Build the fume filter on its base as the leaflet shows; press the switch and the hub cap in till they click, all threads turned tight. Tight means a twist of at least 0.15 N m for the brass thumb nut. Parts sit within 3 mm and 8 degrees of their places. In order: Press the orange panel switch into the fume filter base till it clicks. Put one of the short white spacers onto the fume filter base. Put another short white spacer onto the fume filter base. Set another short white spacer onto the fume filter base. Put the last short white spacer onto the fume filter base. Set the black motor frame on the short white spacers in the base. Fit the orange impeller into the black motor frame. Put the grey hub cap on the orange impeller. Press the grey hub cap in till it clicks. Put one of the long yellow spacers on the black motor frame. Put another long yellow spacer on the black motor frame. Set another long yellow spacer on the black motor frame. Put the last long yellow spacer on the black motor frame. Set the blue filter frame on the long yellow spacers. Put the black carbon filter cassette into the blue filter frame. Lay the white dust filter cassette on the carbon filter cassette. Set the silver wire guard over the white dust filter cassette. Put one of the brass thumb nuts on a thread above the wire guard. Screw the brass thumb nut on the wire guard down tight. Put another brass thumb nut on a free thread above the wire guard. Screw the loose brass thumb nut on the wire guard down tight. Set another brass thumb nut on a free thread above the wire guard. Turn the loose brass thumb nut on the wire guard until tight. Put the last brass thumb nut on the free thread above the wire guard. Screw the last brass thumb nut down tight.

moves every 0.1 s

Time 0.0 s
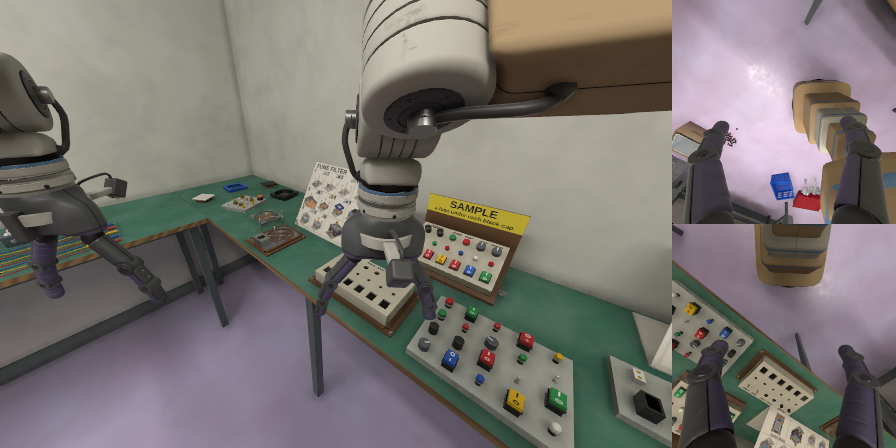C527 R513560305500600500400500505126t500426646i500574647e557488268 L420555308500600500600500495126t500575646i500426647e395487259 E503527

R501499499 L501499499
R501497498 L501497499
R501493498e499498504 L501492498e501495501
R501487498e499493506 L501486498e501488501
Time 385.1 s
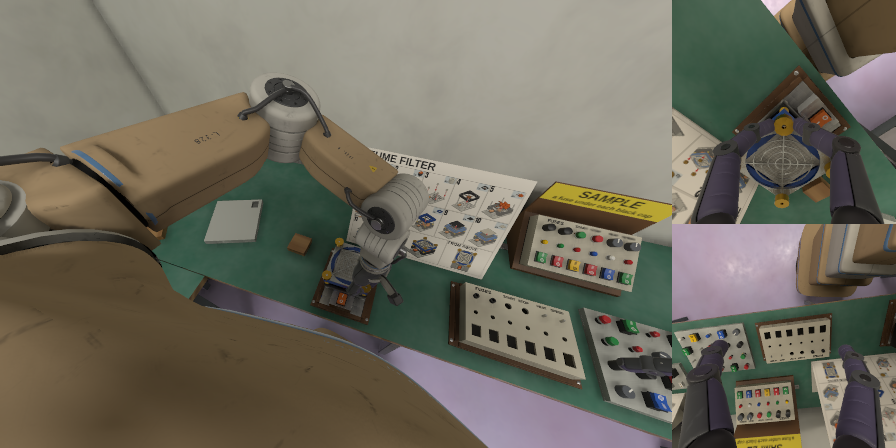C554 R609582246500600500412500547126t500426646i500574647e627503196 L518636298500600500410500457018t500517645i500483646e480542327 E528555

L499498499501561500500
L499498499501564500500e507486496
L499499499500563500500
L499499500500563500500
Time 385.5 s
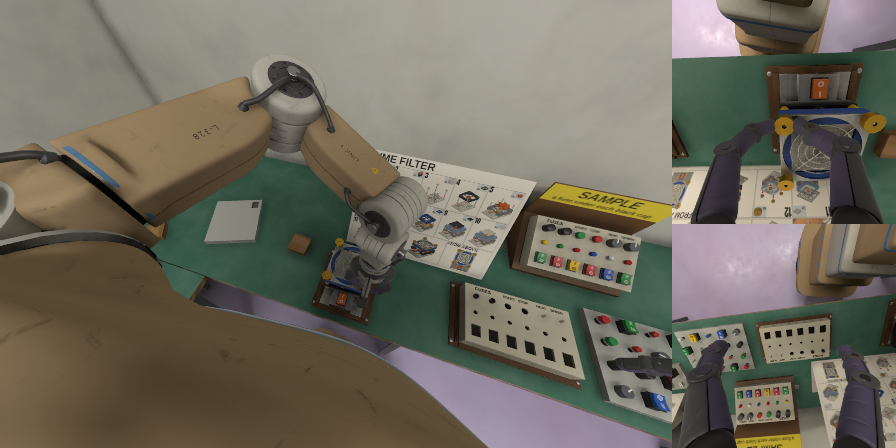C554 R609583246500600500412500547126t500426646i500574647e627503196 L518636298500600500409500541017t500518646i500484646e482537325 E528555

L498498500500564500500e506485497
L498498499500564500500
L499499499500563500500
L499499500500562500500
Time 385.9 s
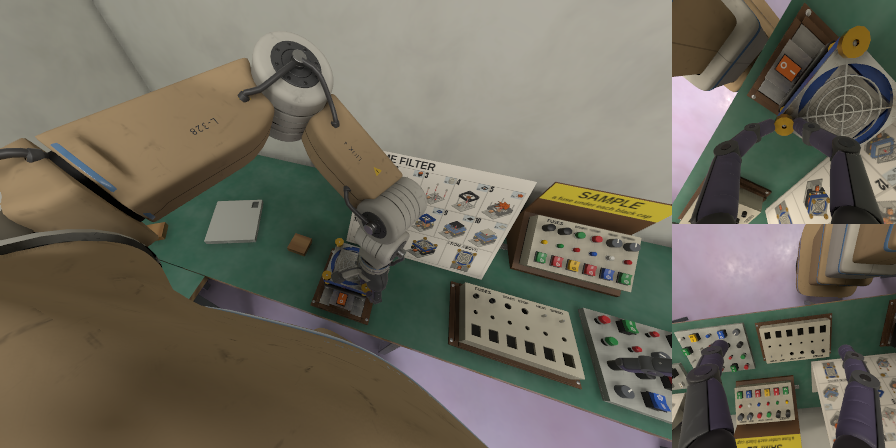C554 R609583246500600500412500547126t500426646i500574647e627503196 L518636298500600500476500597017t500518646i500484646e484532324 E528555

L498499499500563500500e504494496
L498499499501563500500e501498500
L499499499501564500500
L499499500500563500500e501500499
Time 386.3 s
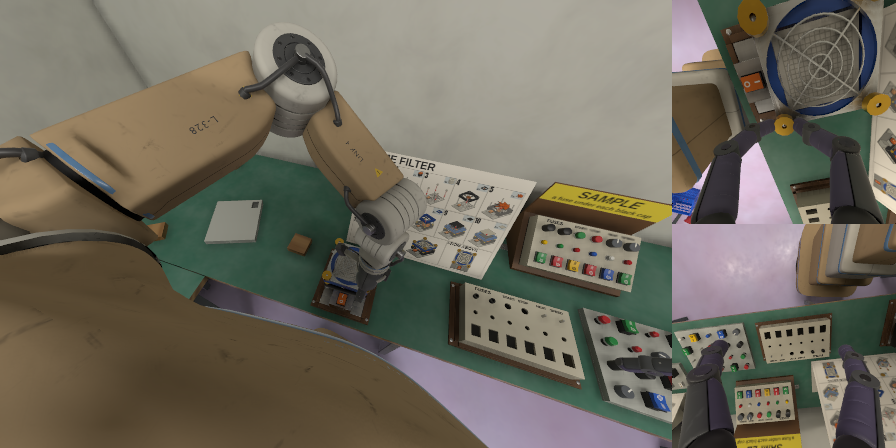C554 R609583246500600500412500547126t500426646i500574647e627503196 L518636298500600500561500580017t500518646i500484646e485530322 E528555

L499499500500563500500e500501500
L498499500500562500500e499503501
L498499500500564500500e500501500
L499499499500564500500e499501502
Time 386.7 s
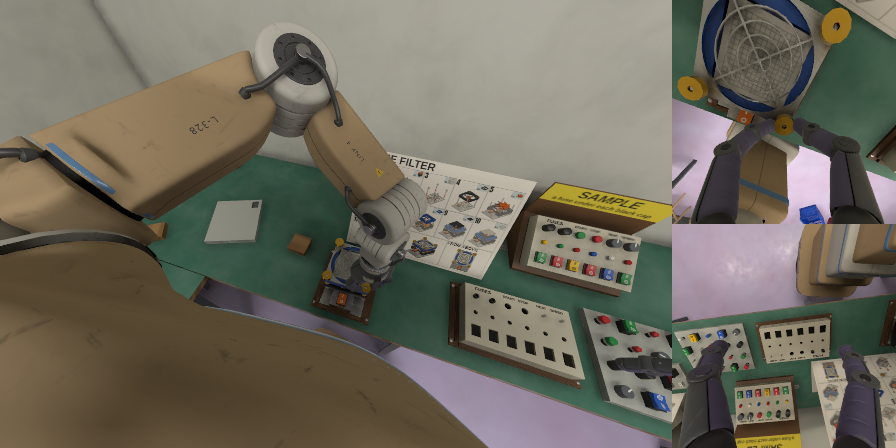C554 R609583246500600500412500547126t500426646i500574647e627503196 L518636298500600500600500503017t500518646i500484646e485530323 E528555

L499499499500564499500e499501501
L499499499500564499500e500500500
L499499499500563500500e501502499
L499499499501563500500
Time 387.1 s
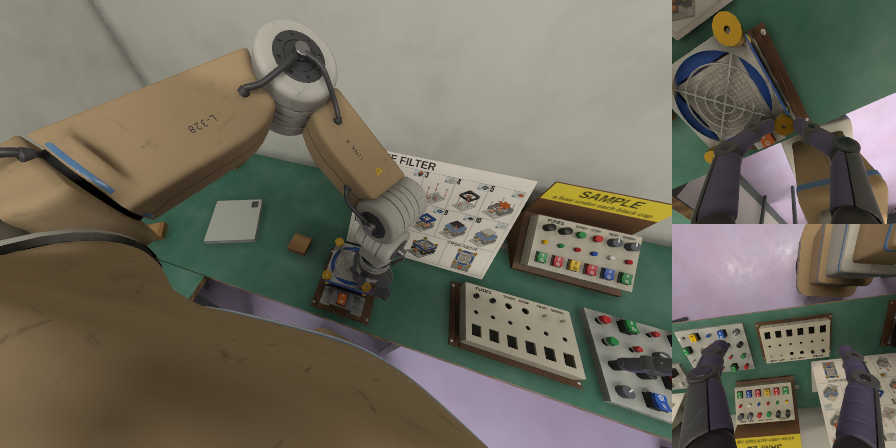C554 R609582246500600500412500547126t500426646i500574647e627503196 L518636298500600500564500423017t500517645i500483646e485530323 E528555

L499499499500563500500e500500501
L499499499500564500500t500487495i500519492
L499499500500564500500t500496499i500507498
L498499499500559499500t500501500i500499500
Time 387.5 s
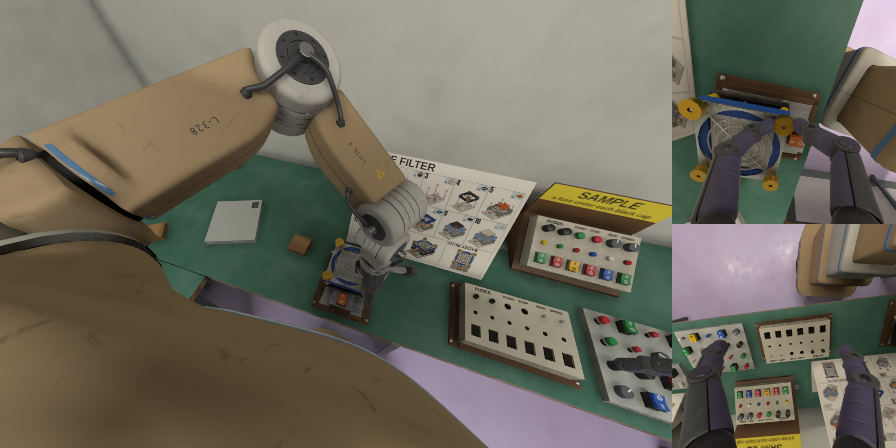C554 R609583246500600500412500547126t500426646i500574647e627504196 L518636298500600500480500402018t500518646i500483646e486529322 E528555

L498499499500539500500t500503500i500497500
L498499500500516500500t500505500i500496500
Lt500506500i500495500
Lt500503500
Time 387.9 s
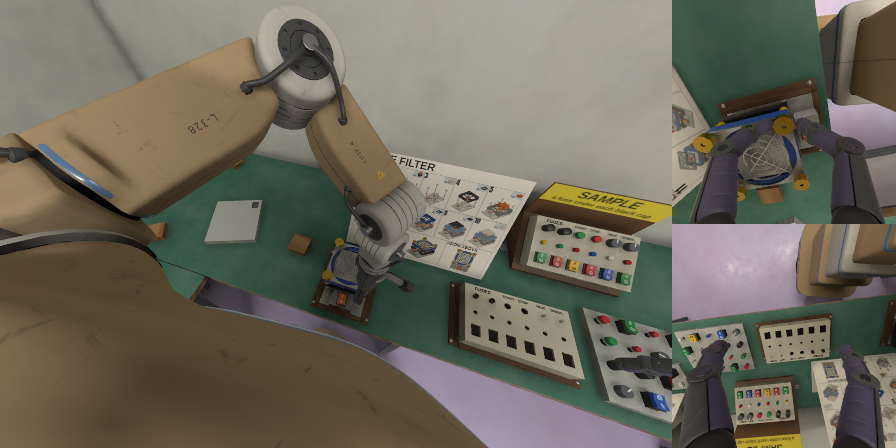C554 R609583246500600500412500547126t500426646i500574647e627503196 L518636298500600500448500415026t500522646i500479647e487527321 E528555

L499499500500495500500t500501500
L499499499500475500500
L499498499500452500500
L498498500500440500500
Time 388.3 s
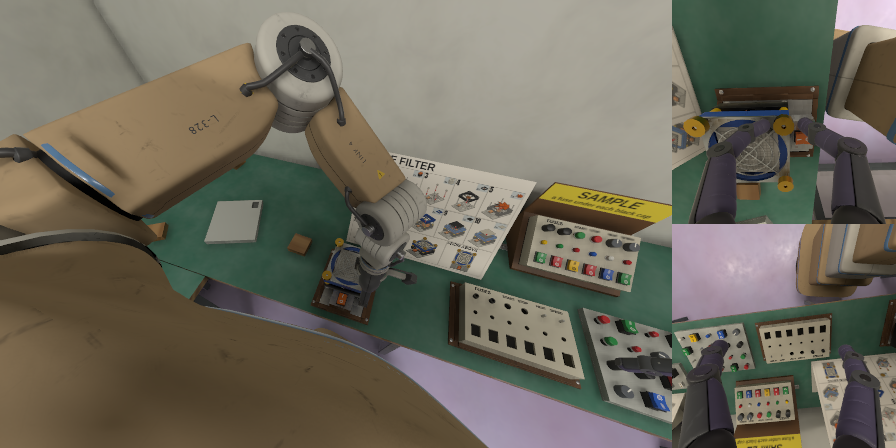C554 R609583246500600500412500547126t500426646i500574647e627503196 L518636298500600500469500405032t500524646i500476647e486529322 E528555

L498499500500438500500
L499499499500438499500
L499499499500438499500
L499499499500437500500
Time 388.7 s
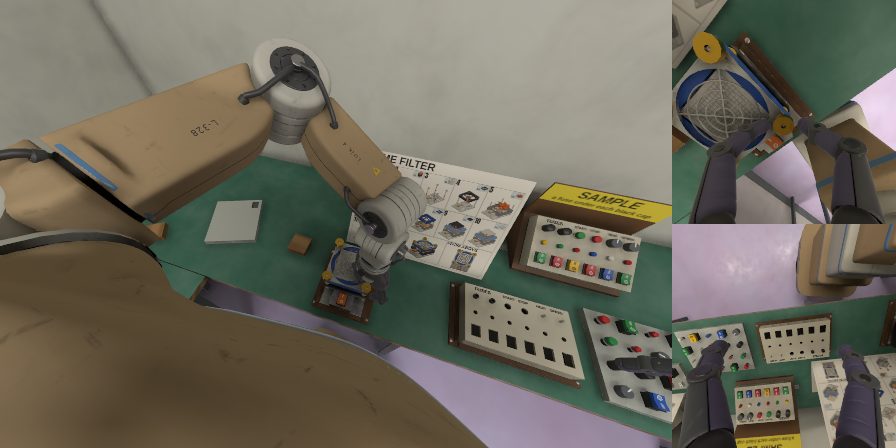C554 R609583246500600500412500547126t500426646i500574647e627503196 L518636298501600500564499423032t500524646i500476647e483535325 E528555

L498499499500437500500
L499499500500437500500
L499499500500438500500
L499498499500437500500
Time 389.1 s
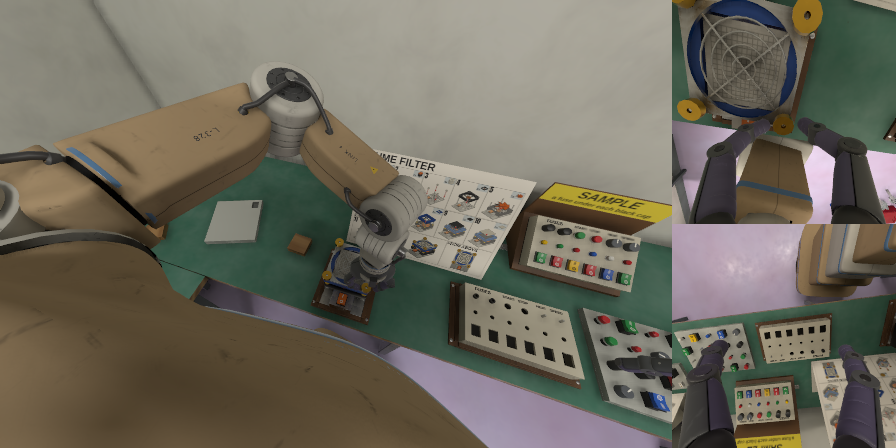C554 R609583246500600500412500547126t500426646i500574647e627503196 L518636298500600500600500501032t500524646i500476647e481541326 E528555

L498498499500437500500e500502500
L498499499500436500500
L499499499500437500500e500500500
L499499499500437500500e500500500
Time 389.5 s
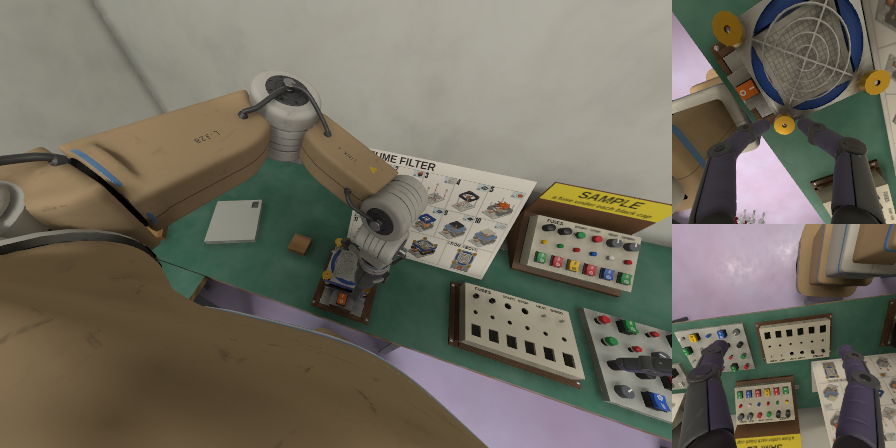C554 R609583246500600500412500547126t500426646i500574647e627503196 L518636298500600500561500579032t500524646i500476647e480542326 E528555

L499499500500438500500e502497499
L499499500500437500500e500499500
L499499500500436500500e500499500
L498499499500436500500e498501501
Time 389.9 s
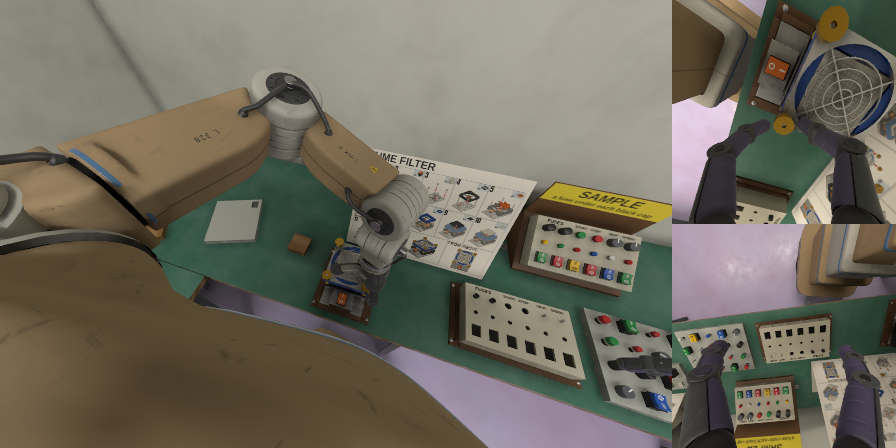C554 R609582246500600500412500547126t500426646i500574647e627503196 L518636298500600500476500597032t500524646i500476647e480541326 E528555

L498498499500437499500e500499500
L499499499500437499500e500500500
L499499500500438500500e498502501
L499499500499438500500e500501500
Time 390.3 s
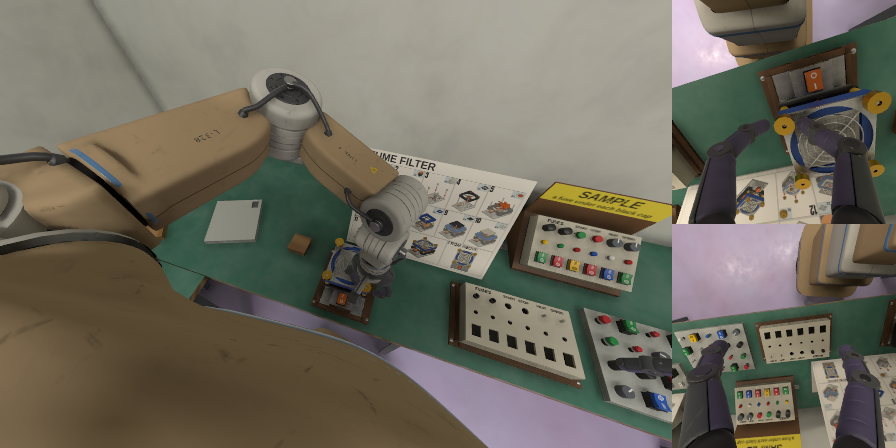C554 R609582246500600500412500547126t500426646i500574647e627503196 L518636298500600500410500544032t500524646i500476647e480542326 E528555

L498499500499436500500t500495500i500505500
L498499499500437500500e500500500
L498499499500440500500t500495500i500505500
L499498499500462500500t500495500i500505500
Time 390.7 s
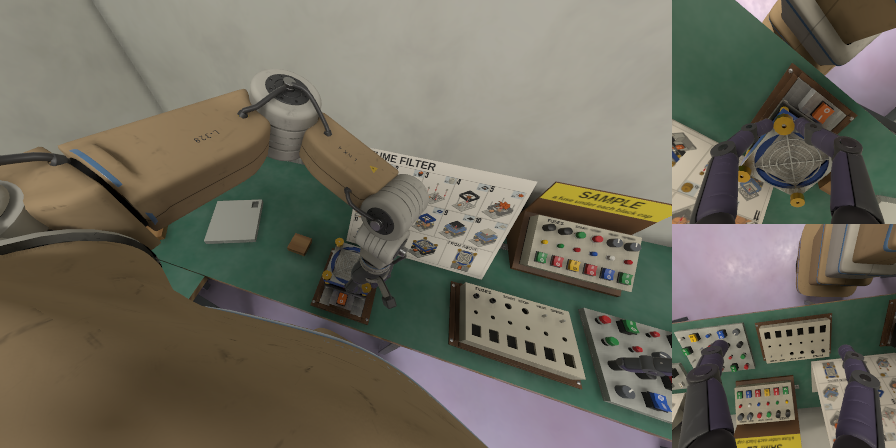C554 R609582246500600500412500547126t500426646i500574647e627503196 L518636298500600500410500457023t500520646i500480647e480542326 E528555

L499499500500485500500t500501500i500505500e500499500
Lt500497499i500507498
Lt500489496i500516494
L498499499500504500500t500482493i500523489
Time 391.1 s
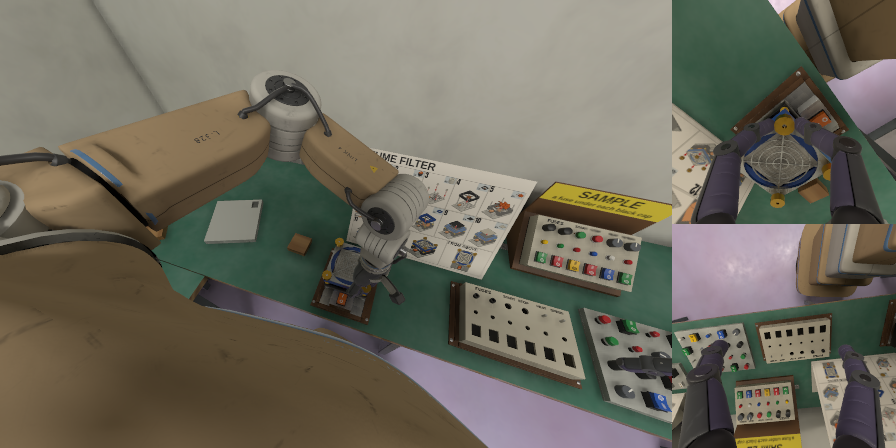C554 R609582246500600500412500547126t500426646i500574647e627503196 L518636298500600500416500446020t500519646i500483647e480542326 E528555

L498499499500525500500t500482492i500524488
L498499499500548500500t500482492i500525488
L499498499500560500500
L499498500500562499500e506486497
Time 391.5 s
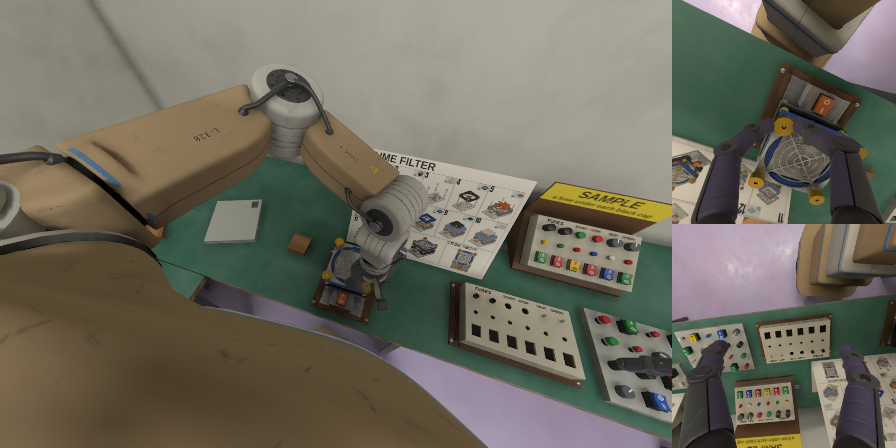C554 R609582246500600500412500547126t500426646i500574647e627503196 L518636298500600500401500487017t500517645i500483646e481540326 E528555

L499498499500563499500
L499498499500563500500
L499498499500563500500
L499498499500562500500e507485494
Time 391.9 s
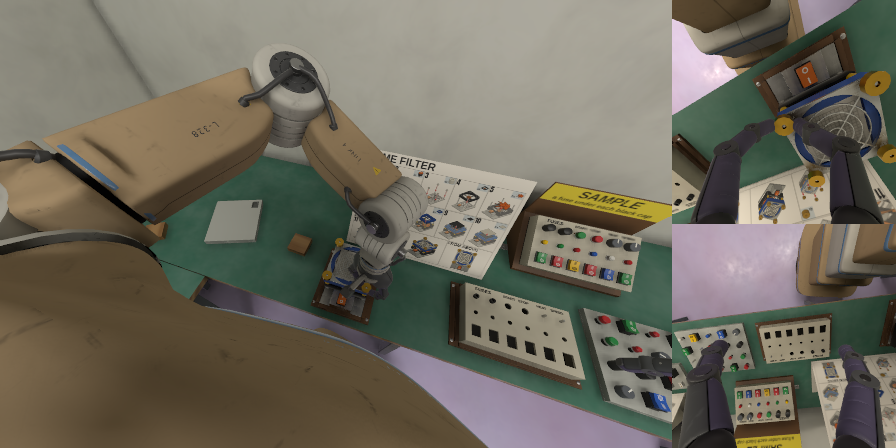C554 R609583246500600500412500547126t500426646i500574647e627503196 L518636298500600500428500570017t500517645i500483646e483535325 E528555

L499498499500563500500
L499498499501564500500
L499499499500564499500e502495498
L499499499500564500500e499501502
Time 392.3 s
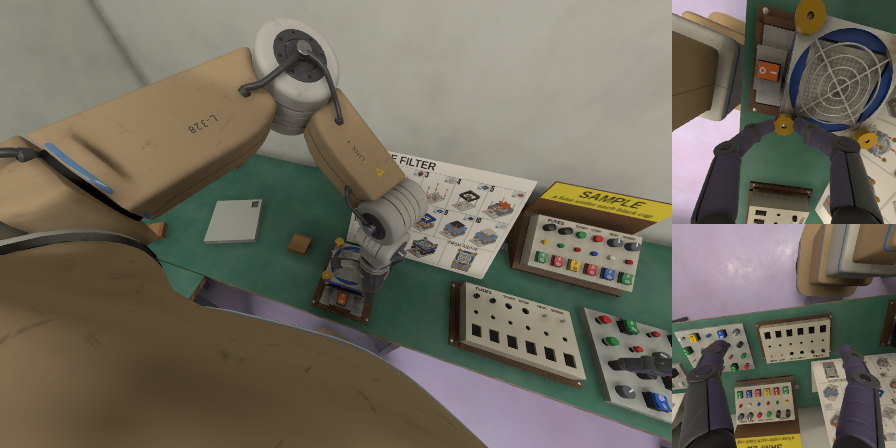C554 R609582246500600500412500547126t500426646i500574647e627503196 L518636298500600500519500598017t500517646i500484646e485529322 E528555

L499498499500564500500e500502500
L499499499500563500500e499501502
L498499499500564500500
L498498499500564500500e500501500
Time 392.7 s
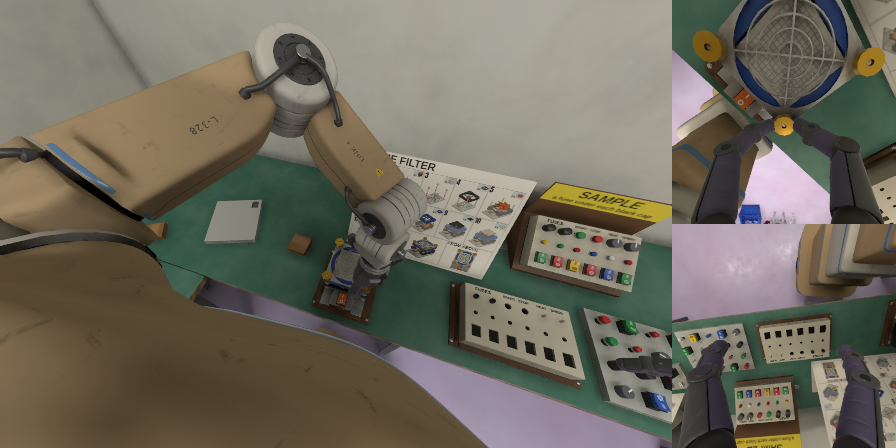C554 R609583246500600500412500547126t500426646i500574647e627503196 L518636298500600500589500545017t500517645i500483646e485530322 E528555

L498498499500563499500e499503500
L498499499500562499500e498502502
L498499500501563500500e499502502
L499499500501564500500
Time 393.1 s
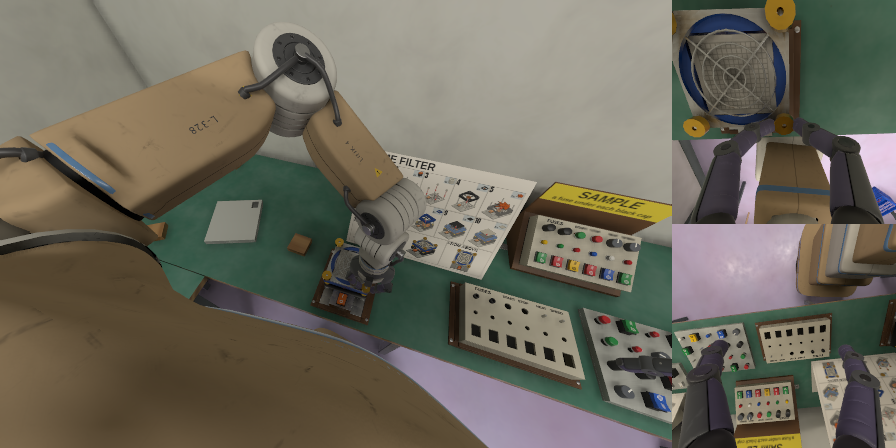C554 R609583246500600500412500547126t500426646i500574647e627503196 L518636298500600500591500458017t500517645i500483646e485531323 E528555

L499499500500563500500e500501500
L499498500500564500500
L499499500500562500500e499500502
L499499499500563500500t500487495i500519492
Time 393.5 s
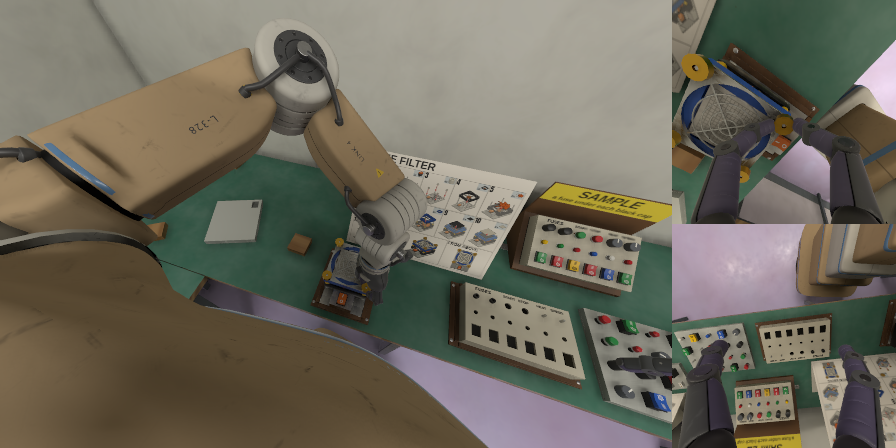C554 R609582246500600500412500547126t500426646i500574647e627503196 L518636298500600500535500406017t500517645i500483646e485530323 E528555

L499499499500563500500t500495499i500507498
L498499499500560500500t500501500i500499500
L498499499500539500500t500503500i500497500
L498499500500516500500t500504499i500496499
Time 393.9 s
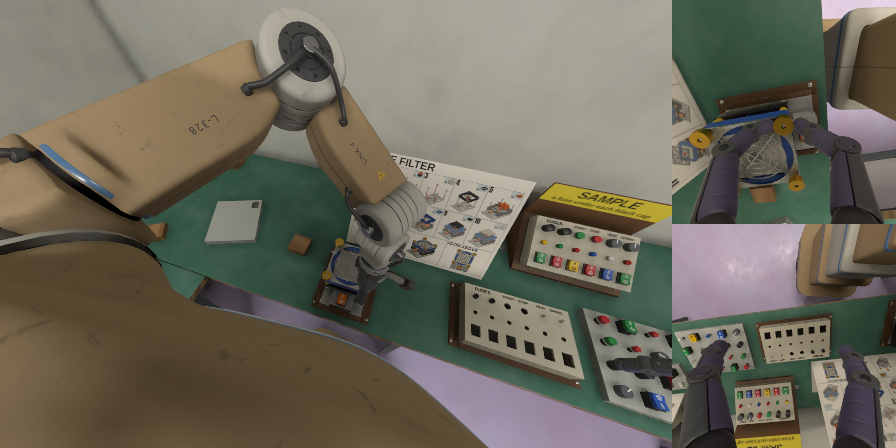C554 R609583246500600500412500547126t500426646i500574647e627504196 L518637298500600500451500413023t500520646i500480647e487527321 E528555

Lt500505500i500495500
Li500496500
L499498500500496499500i500498500
L499498500500477499500
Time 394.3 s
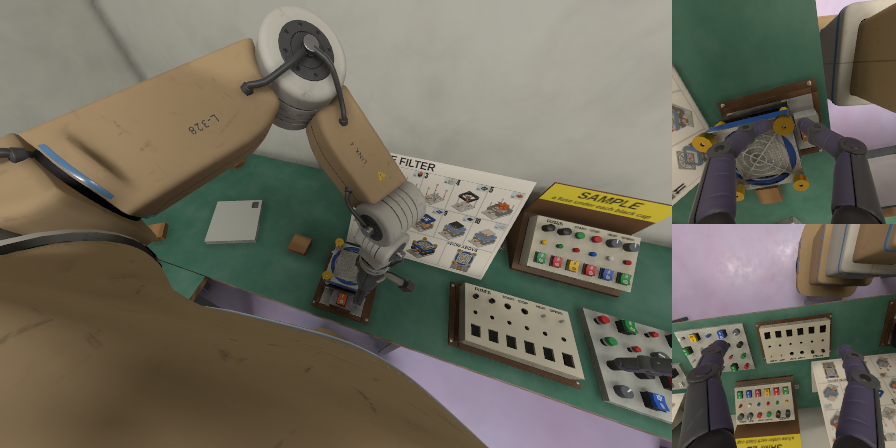C554 R609583246500600500412500547126t500426646i500574647e627503196 L518636298500600500450500413032t500524646i500476646e487527321 E528555

L499499499500455500500
L498499499500442500500
L498498499500440500500
L498498500500440500500
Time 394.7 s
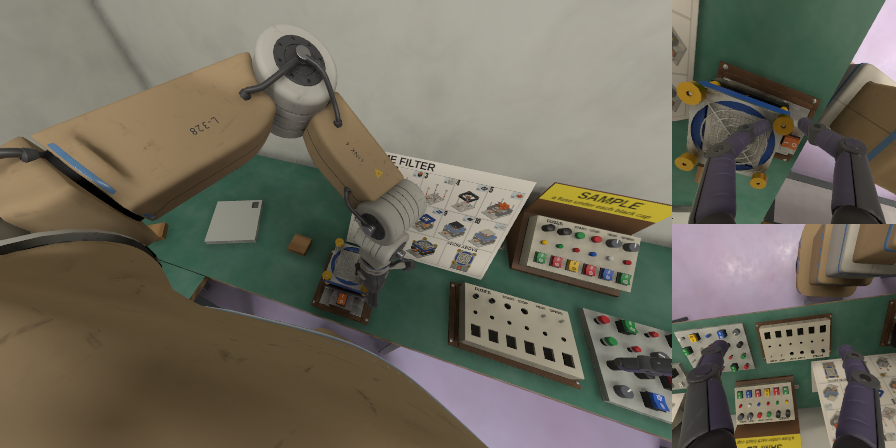C554 R609583246500600500412500547126t500426646i500574647e627503196 L518636298500600500519500402032t500524646i500476646e485531323 E528555

L499499500500440500500
L499499499500440500500
L499499499500440500500
L499499499500440500500
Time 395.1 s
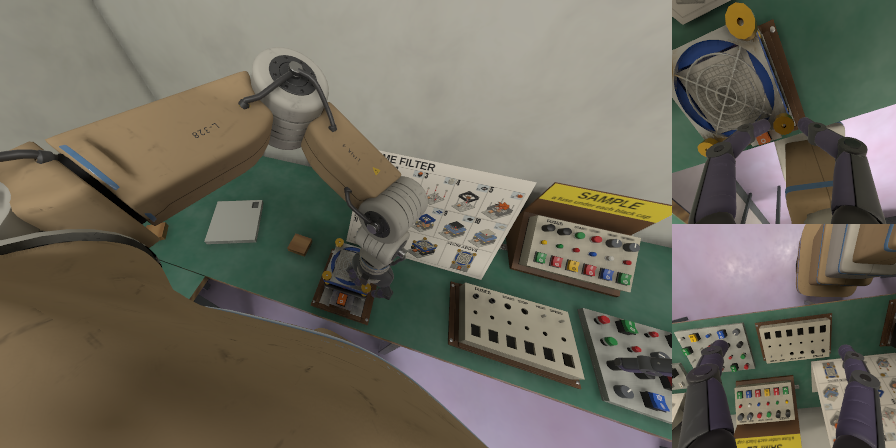C554 R609583246500600500412500547126t500426646i500574647e627504196 L518636298500600500586500449032t500524646i500476646e482537325 E528555

L499499500500440500500
L498499500500440500500
L498499500500441500500t500496500i500504500
L498499499500441500500e500502500
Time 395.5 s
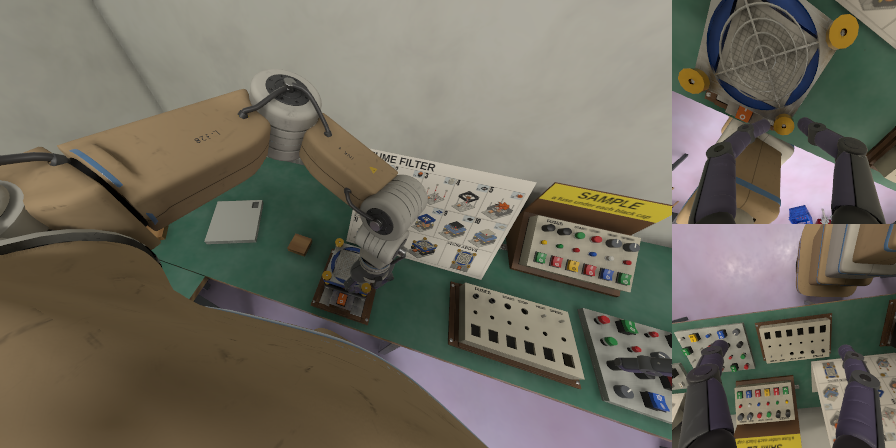C554 R609583246500600500412500547126t500426646i500574647e627504196 L518636298500600500595500532030t500523646i500477646e480543327 E528555

L499499499500445500500t500496500i500504500
L499498500501464500500t500496500i500504500
Lt500496500i500504500
Lt500498500i500504500
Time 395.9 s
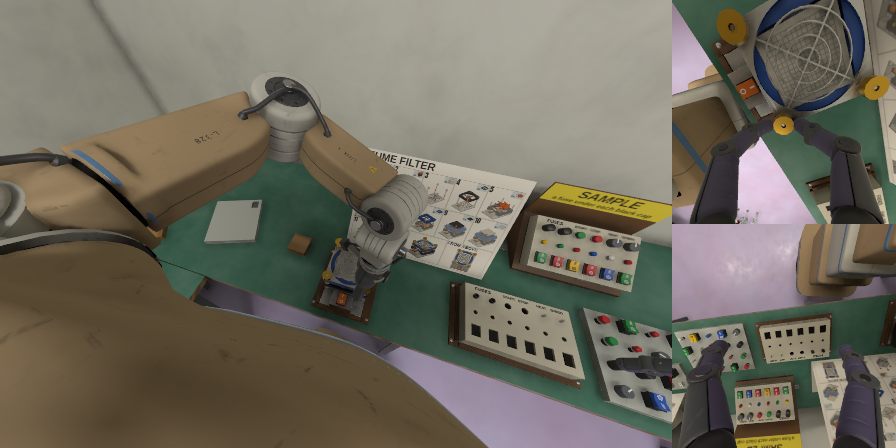C554 R609583246500600500412500547126t500426646i500574647e627503196 L518636299500600500566500575021t500519646i500481647e480543327 E528555

L498499499500500500500t500496498i500506498
Lt500487495i500519492
Lt500479490i500530485
L499499499500503500500t500477489i500531483
L499499499500515500500t500477489i500531484e502495499
L499498499500525500500
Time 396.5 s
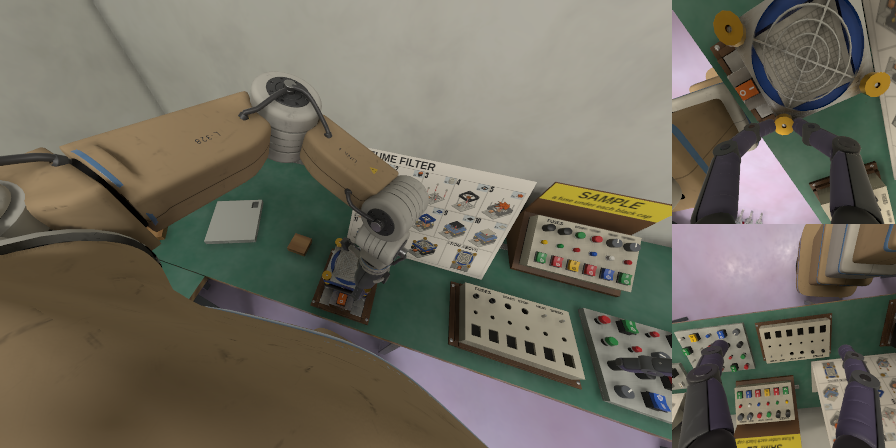C554 R609583246500600500412500547126t500426646i500574647e627503196 L518636298500600500568500573017t500517645i500484645e480542326 E528555

L499498499500520500500
hold
L498498500500502499500
hold
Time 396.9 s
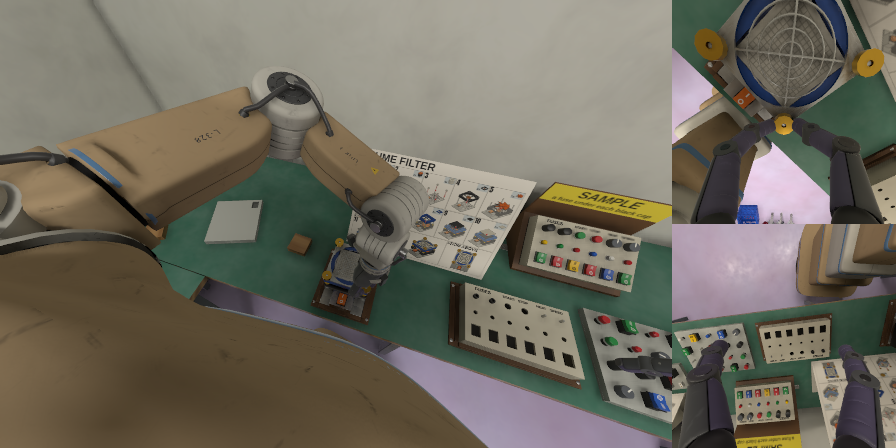C554 R609583246500600500412500547126t500426646i500574647e627503196 L518636298500600500583500556017t500517645i500484646e481541326 E528555

hold
hold
hold
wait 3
L498498500500512500500
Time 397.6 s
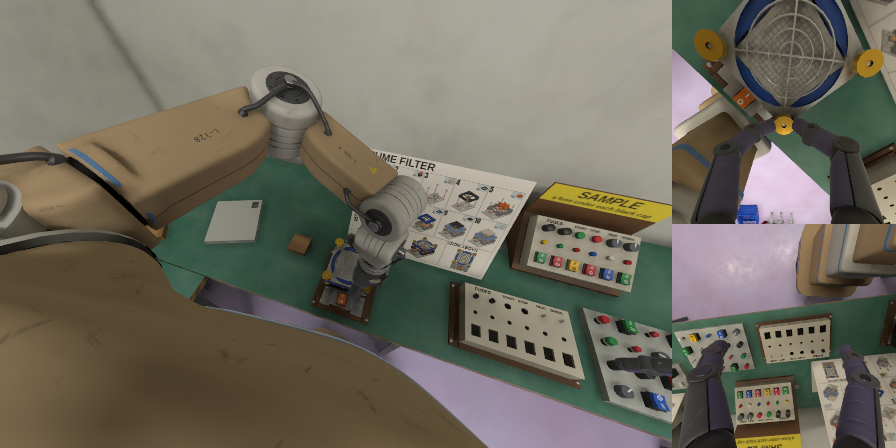C554 R609583246500600500412500547126t500426646i500574647e627503196 L518636298501600500583499555017t500517645i500484646e480541326 E528555

L498498500500523500500
L498498499500529500500
L498498499500528500500
L498498499500519500500
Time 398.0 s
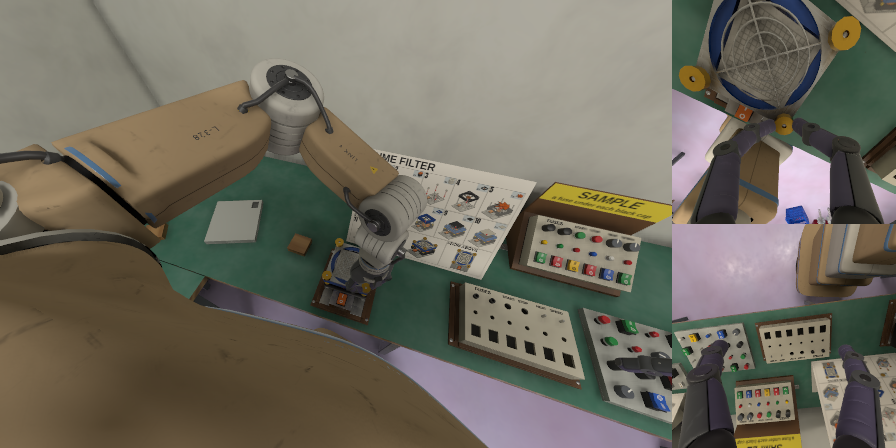C554 R609583246500600500412500547126t500426646i500574647e627503196 L518636298500600500598500521017t500517645i500484646e481539326 E528555

hold
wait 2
Lt500488496i500517494
L498497499t500499500i500501500
Lt500502500i500498500
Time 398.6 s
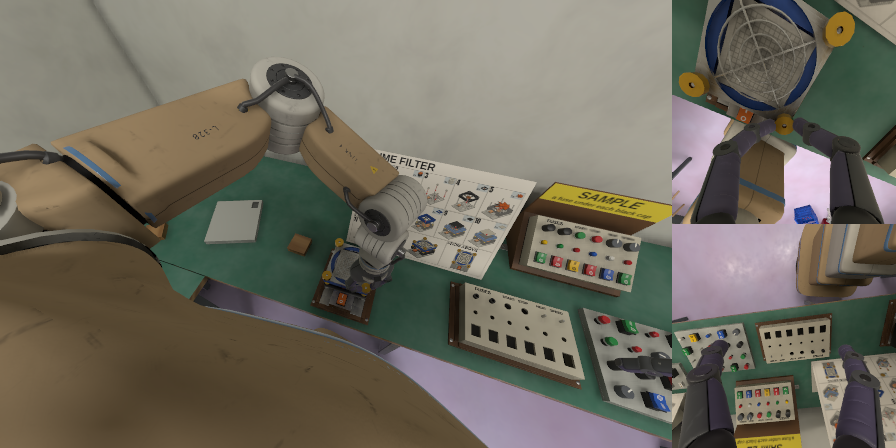C554 R609583246500600500412500547126t500426646i500574647e627503196 L518636298500600500598500518019t500518646i500483646e481539326 E528555

Lt500503499i500496499
Lt500503499i500496499
Li500497500
hold
